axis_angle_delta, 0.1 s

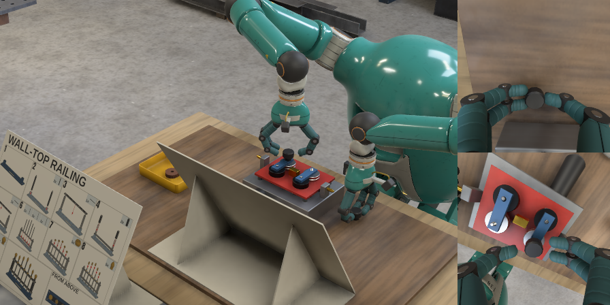R 449 -34 115, -2 0 -100, 63 -77 -1, 44, tips 0 -32 130, 12 29 131, -12 30 130. L 416 165 27, 0 1 -100, 99 15 1, 21, tips 0 22 130, 12 -16 131, -12 -15 131. Base. Camera 1591 1067 1082, -56 -65 -52, -76 65 1

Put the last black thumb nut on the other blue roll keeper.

right position: -0.2 -0.7 3.1; rotation: 0.02 -0.03 1.00 0.7; gripper: 4.3; thumb: 0.0 0.1 -0.1; index: 0.0 0.1 0.0; middle: 0.0 0.0 0.0
left position: 0.0 0.0 3.3; rotation: -0.03 -0.26 0.97 0.2; gripper: 0.4; thumb: 0.0 -0.6 -0.3; index: 0.0 0.4 -0.2; middle: 0.0 0.2 -0.2
